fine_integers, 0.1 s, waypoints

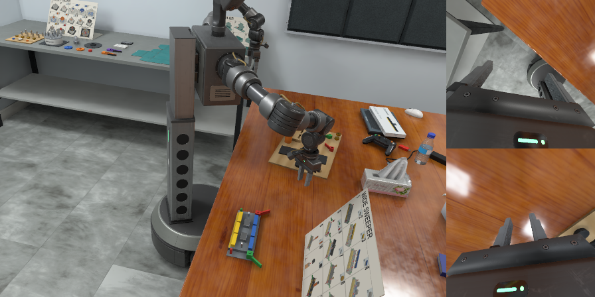R 335 -519 59, 0 0 -100, -25 97 0, 36. L 401 477 192, 0 0 -100, 0 -100 0, 110. Base. Camera -354 -1651 975, 23 82 -53, 97 -23 7
33502,-51851,5899,-3976,31152,-64,3600,40072,47654,19188,-31410,-2,3,11000,0,0,0

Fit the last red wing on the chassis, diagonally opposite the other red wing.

39020,-45973,5899,-1518,31393,-82,3600,40005,47661,19245,-31417,-1,2,11000,-2,-14,12
